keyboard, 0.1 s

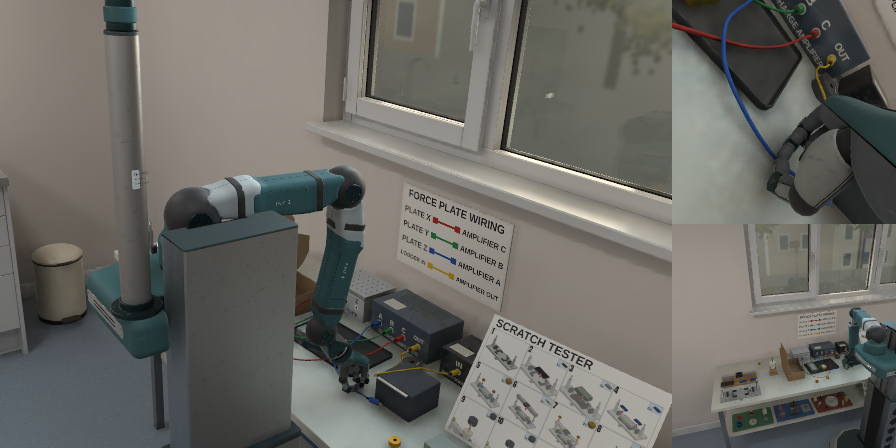R 107 1015 1453, 9 99 -14, 77 2 64, 0, tips 18 39 107, 19 51 108, 7 45 63. Base. Camera 1012, 2 36 93, 100 -6 0

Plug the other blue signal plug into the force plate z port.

> a4 i1 e1 j1
